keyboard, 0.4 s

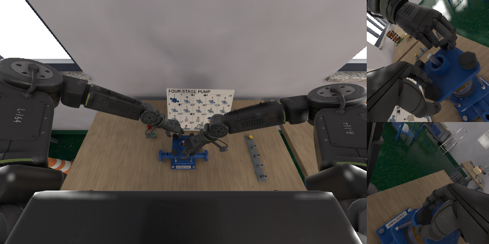R 44 566 189, 0 100 0, -94 0 -34, 34, tips 12 16 104, 20 62 105, 5 63 105, -8 33 53, -18 33 48. L -45 566 278, 0 100 0, -100 0 0, 34, tips 13 -16 105, 20 -63 106, 5 -63 105, -8 -33 53, -18 -32 47. Base. Head 0 57. Camera 1590, 0 84 54, 100 0 0

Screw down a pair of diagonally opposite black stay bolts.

R> s1 q16 ring -1 0 2 little 0 0 3 L> a1 w1 q16 j1 ring 0 0 1 little 0 0 2
